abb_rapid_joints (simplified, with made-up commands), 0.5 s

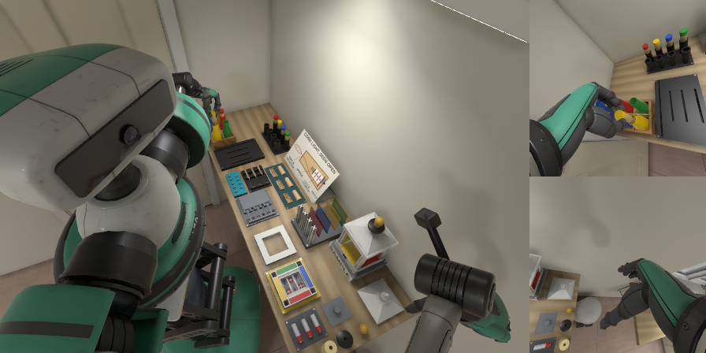R joints 113 40 -103 93 -104 68 -123, 577 -132 384, 0 0 -100, 100 0 0, 96, tips 15 -12 123, 21 106 124, 4 106 125, -13 107 122, -28 104 102. L joints -15 10 98 116 38 -94 -25, 9 654 191, 0 -1 -100, -57 -82 1, 14, tips 15 -32 124, 23 -60 126, 6 -62 125, -10 -42 56, -22 -42 51. Torso joints 362. Base. Camera 254 -248 894, -1 62 -78, 100 3 1
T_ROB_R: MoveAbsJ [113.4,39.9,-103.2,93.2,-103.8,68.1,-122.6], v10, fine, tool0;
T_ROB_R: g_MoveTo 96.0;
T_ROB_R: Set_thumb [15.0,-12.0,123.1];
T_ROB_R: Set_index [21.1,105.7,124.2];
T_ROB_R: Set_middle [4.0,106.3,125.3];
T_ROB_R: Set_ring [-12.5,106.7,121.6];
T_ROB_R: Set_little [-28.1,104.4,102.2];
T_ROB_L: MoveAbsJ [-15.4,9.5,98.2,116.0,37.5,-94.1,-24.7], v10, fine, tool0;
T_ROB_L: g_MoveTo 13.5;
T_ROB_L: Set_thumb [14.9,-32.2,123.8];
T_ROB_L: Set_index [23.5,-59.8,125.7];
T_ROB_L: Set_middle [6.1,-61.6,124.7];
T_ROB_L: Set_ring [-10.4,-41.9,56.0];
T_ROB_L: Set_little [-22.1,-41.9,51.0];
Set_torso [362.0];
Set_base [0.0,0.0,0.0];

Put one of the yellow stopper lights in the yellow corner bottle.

T_ROB_L: MoveAbsJ [-14.6,6.1,96.8,113.5,36.5,-88.6,-27.6], v80, fine, tool0;
T_ROB_L: g_MoveTo 0.2;
T_ROB_L: Set_thumb [14.9,-36.2,122.8];
T_ROB_L: Set_index [23.5,-56.8,124.7];
T_ROB_L: Set_middle [6.1,-59.6,123.7];
T_ROB_L: Set_ring [-10.6,-42.1,55.8];
T_ROB_L: Set_little [-21.6,-41.9,50.9];
Set_base [0.0,-0.1,0.0];
